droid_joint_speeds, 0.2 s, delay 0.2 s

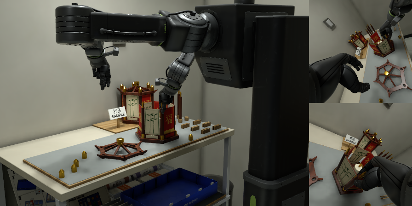R joints 100 3 -131 112 49 -74 148, 452 12 154, 8 12 -99, 93 -36 3, 4, tips 13 27 105, 13 50 106, 6 37 55, -9 34 50, -17 32 47. L joints 117 81 -123 122 91 -45 -1, 450 275 284, 0 -1 -100, -76 65 0, 43, tips 12 -11 104, 20 -67 105, 6 -67 105, -8 -34 55, -18 -33 50. Torso joints 822. Base. Camera -704 883 507, 79 -57 -22, -58 -81 0

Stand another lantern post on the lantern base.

[0.00, 0.00, 0.00, 0.00, 0.00, 0.00, 0.00, 0.88, -0.001, -0.016, 0.001, 0.000, 0.015, 0.001, 0.000, 0.000, 0.000, 0.000, 0.000, 0.000, 0.000, 0.000, 0.000, 0.00, 0.00, 0.00, 0.00, 0.00, 0.00, 0.00, 0.46, 0.000, 0.000, 0.000, 0.000, 0.000, 0.000, 0.000, 0.000, 0.000, 0.000, 0.000, 0.000, 0.000, 0.000, 0.000, 0.000, 0.000, 0.000, 0.00]
